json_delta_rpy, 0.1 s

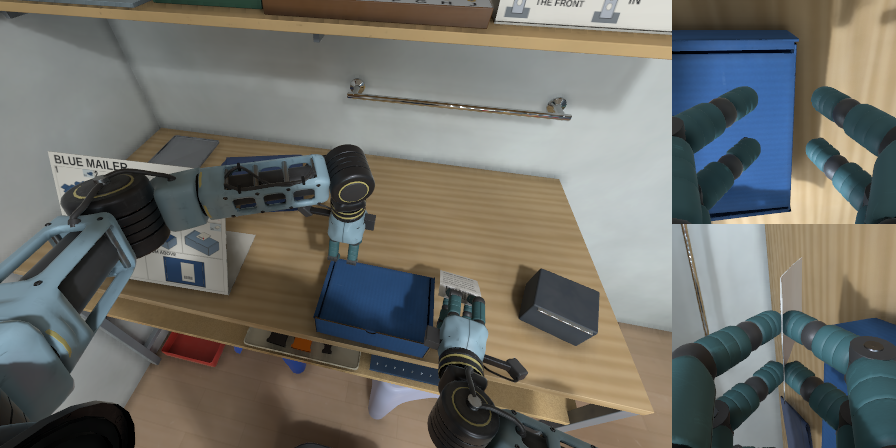R 429 -142 991, 94 -12 -33, -33 4 -94, 0, tips 19 -8 131, 19 5 131, -19 6 131, -19 -7 131. L 502 82 990, 14 1 -99, 99 0 14, 31, tips 19 24 131, 19 -23 131, -19 -23 130, -19 23 131. Base. Camera 130 16 1496, 64 16 -75, 24 -97 0

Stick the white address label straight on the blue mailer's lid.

{"right": {"position": {"x": 0.6, "y": 24.3, "z": 0.2}, "rotation": {"roll": 0.2, "pitch": 0.0, "yaw": 0.9}}, "left": {"position": {"x": 0.0, "y": 0.6, "z": -0.1}, "grip": 0.30}}
